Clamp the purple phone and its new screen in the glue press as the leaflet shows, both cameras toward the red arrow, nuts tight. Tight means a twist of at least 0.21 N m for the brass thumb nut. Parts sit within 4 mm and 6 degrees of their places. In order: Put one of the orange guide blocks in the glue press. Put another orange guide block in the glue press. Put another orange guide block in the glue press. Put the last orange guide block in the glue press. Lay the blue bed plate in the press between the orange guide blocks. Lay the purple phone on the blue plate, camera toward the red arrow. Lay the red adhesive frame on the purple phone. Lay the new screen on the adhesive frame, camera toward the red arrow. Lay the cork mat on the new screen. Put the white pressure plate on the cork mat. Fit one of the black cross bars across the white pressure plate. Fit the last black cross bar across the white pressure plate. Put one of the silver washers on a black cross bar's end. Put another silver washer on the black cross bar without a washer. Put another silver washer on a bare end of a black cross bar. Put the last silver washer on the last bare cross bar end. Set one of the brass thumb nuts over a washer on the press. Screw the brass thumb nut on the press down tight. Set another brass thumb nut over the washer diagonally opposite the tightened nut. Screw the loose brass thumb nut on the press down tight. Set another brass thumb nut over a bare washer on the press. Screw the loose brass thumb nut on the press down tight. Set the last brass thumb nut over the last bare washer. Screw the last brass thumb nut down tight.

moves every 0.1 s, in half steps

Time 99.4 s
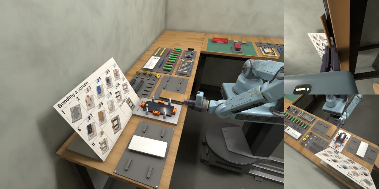C537 R555656434408505540505600498002e647589388

R486488507
hold
hold
hold
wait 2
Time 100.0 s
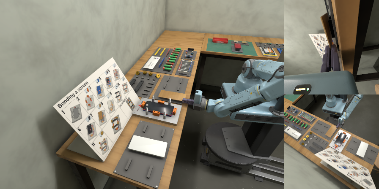C537 R553655435409505540505600498002e645588388

R502502499
R503502497
hold
hold
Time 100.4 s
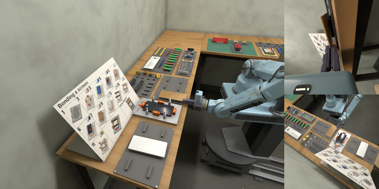C537 R553655434409505540504600499002e646589388

hold
R498474500e510478509
R495446495
R484432480
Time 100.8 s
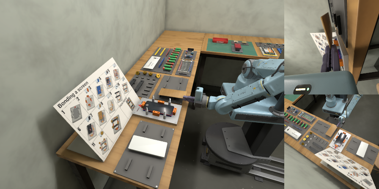C537 R553649434409506540505600498002e648583390

R467436459500502498500
R452460437
R445486424
R438498419
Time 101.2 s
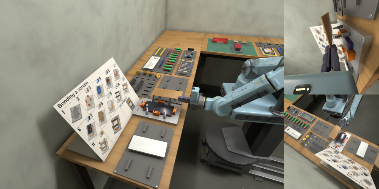C537 R541640419409507541507600498002e648578393

R440500419
R446508429499500498500
R457516442499500496500
R475526467499498496500
